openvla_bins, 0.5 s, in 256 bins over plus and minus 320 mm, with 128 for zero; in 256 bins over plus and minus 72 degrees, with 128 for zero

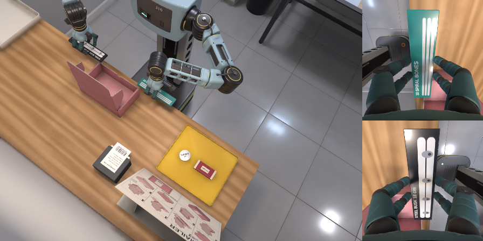R -450 -355 1268, -10 38 92, 55 -75 37, 45, tips 18 -31 130, 19 30 131, -19 30 131, -19 -31 131. L -111 -133 1209, -10 38 92, -56 74 -37, 40, tips 19 28 130, 19 -28 131, -19 -28 131, -19 28 131. Base. Camera 1215, 10 -38 -92

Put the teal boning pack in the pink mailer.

162 157 126 128 128 129 69 128 128 128 128 128 128 128 128 128 128 128 128 128 128 128 128 128 128 58 128 128 128 128 128 128 128 128 128 128 128 128 128 128 128
